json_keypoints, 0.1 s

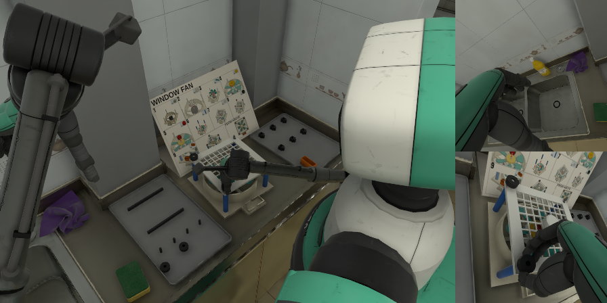R 402 -259 909, 2 2 -100, 57 -82 -1, 20, tips 15 28 125, 23 64 125, 7 62 124, -10 43 56, -22 42 51. L 423 173 1387, 0 0 -100, -100 0 0, 96, tips 15 12 123, 21 -106 124, 4 -106 125, -13 -107 122, -28 -104 102. Base. Camera 59 356 1719, 35 -64 -69, -87 -49 1
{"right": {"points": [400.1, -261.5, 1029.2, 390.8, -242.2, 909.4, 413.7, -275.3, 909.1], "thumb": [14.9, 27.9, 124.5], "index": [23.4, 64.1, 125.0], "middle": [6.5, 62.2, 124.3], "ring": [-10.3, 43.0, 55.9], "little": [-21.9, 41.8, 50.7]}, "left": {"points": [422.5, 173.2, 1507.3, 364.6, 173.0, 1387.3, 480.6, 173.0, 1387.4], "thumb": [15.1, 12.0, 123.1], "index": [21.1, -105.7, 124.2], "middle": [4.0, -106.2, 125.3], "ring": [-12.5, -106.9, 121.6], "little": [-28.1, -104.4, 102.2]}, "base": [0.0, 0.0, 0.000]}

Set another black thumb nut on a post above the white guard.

{"right": {"points": [402.7, -260.7, 1030.0, 399.7, -248.1, 910.1, 409.1, -271.1, 910.0], "thumb": [18.5, 44.2, 120.1], "index": [21.9, 57.1, 123.2], "middle": [6.4, 58.0, 122.7], "ring": [-10.6, 43.0, 55.7], "little": [-21.4, 41.4, 50.9]}, "left": {"points": [423.8, 172.6, 1507.0, 365.8, 172.4, 1387.0, 481.8, 172.4, 1386.9]}, "base": [0.1, -0.1, 0.000]}
